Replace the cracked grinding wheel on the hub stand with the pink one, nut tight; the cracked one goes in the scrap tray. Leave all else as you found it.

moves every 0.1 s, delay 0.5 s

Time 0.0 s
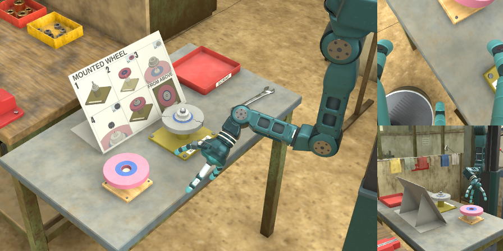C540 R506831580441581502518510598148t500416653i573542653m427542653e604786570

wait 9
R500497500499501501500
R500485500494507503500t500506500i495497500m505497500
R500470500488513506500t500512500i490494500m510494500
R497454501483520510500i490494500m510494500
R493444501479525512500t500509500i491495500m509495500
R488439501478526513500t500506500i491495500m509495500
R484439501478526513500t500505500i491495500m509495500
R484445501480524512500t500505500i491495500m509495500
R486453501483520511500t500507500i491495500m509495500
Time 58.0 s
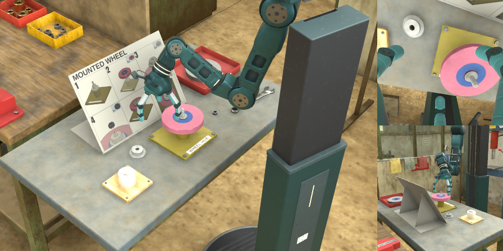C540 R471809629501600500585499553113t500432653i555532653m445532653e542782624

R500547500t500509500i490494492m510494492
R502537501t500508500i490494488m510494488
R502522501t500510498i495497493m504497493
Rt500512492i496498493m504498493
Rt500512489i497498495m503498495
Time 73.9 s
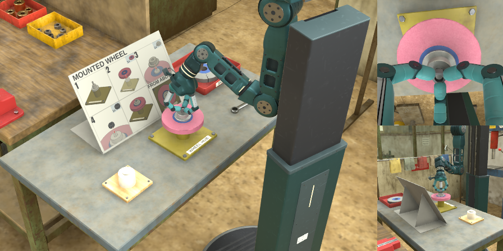C540 R497818643500600500598500518014t500483635i513507636m487507635e568786617

R499501499t500501500i498499499m502499499
R499501499500503499500t500499500i501500500m499500500
R500501500500506500500t500498500
R504501507500505500500t500498500i501501500m498501500
R506501513t500497500i502501500m498501500
R497500513t500495500i506504500m494503500
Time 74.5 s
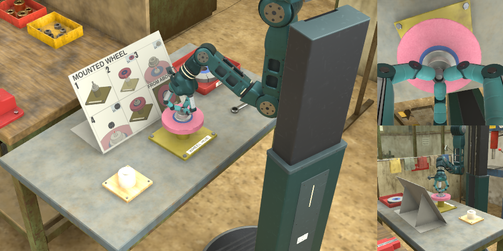C540 R497818643499600500600501507015t500483636i513507636m487507635e569786616

R485500508t500491500i509505501m492505500
R480499496t500493500m492504499
R481500485t500497500
R492501478
R506500478m502499500
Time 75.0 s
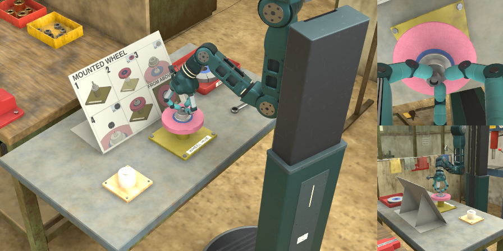C540 R498818646500600500600500501024t500478636i516509636m481511637e568786616

R519499485
R527500493i497498498m502499500
R524500505i494497497
R515500516m501499500
R502501522
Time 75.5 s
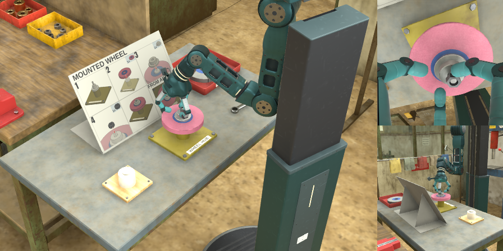C540 R493818640500600501600500501042t500472636i527515638m474515636e568786617

R492502527t500504499
R484501520500501499500t500506498i501500500
R479499507
R480499491t500501500
R483499481
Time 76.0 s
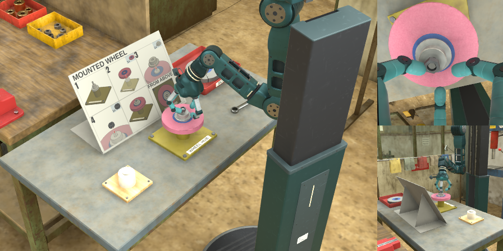C540 R501818642499600500600501501041t500468638i523513636m476514636e573786614

R492501477t500499500m505497498
R506501479
R519500487m501500500
R528501493i496497499
R525500504i494496498
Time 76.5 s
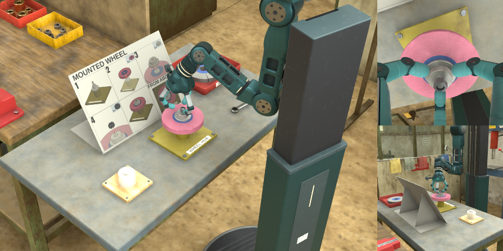C540 R493818644500600500600500501039t500473636i524514636m475515637e565786618

R515500515i497498499
R501501522i499500500
R491502528
R484502521t500506498
R480500508
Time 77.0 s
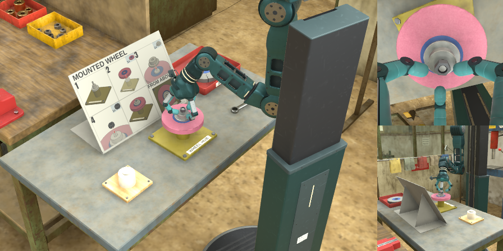C540 R501818639500600500600500501038t500473636i524514636m477514636e574786614

R481499492t500501500
R482498481
R491500476m505497498
R505501478t500499500
R519501487m501500500
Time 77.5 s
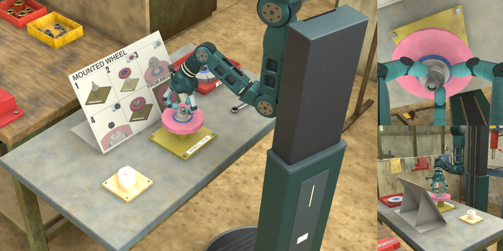C540 R497819648501600499600499501040t500473636i523513636m473516637e567786617

R529502493
R525500504i494496498
R515499514
R501501522i499500500
R491502528
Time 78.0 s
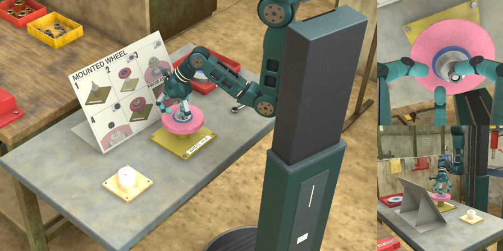C540 R495818639500600500600500501042t500473636i529517638m477513636e570786616

R484502522t500506498
R480500508
R481499491t500501500
R482498480
R491500476m505497498
